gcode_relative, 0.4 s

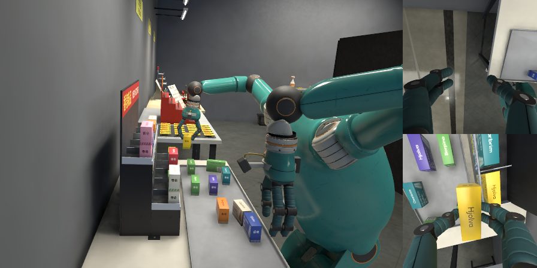R 419 -504 940, 10 -1 -100, 99 -13 10, 31, tips 0 -25 146, 12 24 146, -12 24 147. L 302 437 992, 0 0 -100, 1 -100 0, 62, tips 0 40 145, 12 -39 146, -12 -39 146. Base. Camera 524 1018 1293, -11 -97 -21, -99 10 6

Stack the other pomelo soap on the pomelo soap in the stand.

T1 G91 G1 X69.2 Y7.6 Z4.0 A0.0 B-0.1 C6.2 S17.0
T2 G91 G1 X0.0 Y0.0 Z0.0 A0.0 B0.0 C0.0 S61.7
